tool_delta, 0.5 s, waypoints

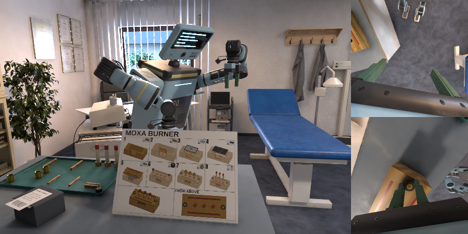R -37 414 1136, 0 100 0, -59 0 81, 24. L 313 138 1442, 0 100 0, 62 0 79, 110. Base. Camera 512, 0 21 98, 100 1 0

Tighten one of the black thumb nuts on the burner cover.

R500500499500500502512 L500500500 B500500500
